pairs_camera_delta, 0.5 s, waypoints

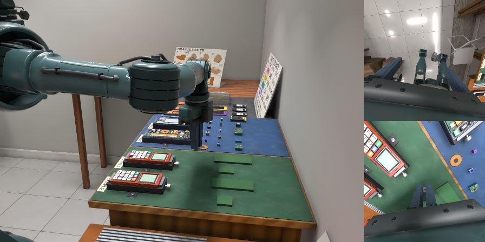R 41 65 893, 1 94 35, 56 -29 77, 9. L -560 -211 1042, 0 94 34, 88 16 -44, 110. Base. Camera 428, 0 -94 -34

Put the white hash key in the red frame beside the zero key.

R: position x=-86 y=+2 z=-9 rotation rx=+0.1 ry=-50.5 rz=-12.9 grip=-1 | L: position x=+0 y=+0 z=+0 | base forward=+0 left=+0 turn_left=+0.0
